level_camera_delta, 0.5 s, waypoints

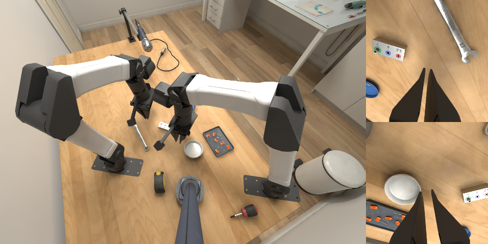R -17 550 262, 1 100 1, -90 0 44, 15. L -158 563 380, 11 99 7, -96 9 27, 7. Camera 631, 0 85 53, 100 0 0

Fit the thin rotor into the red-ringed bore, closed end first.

R509499483500494499500 L561510526507564493500
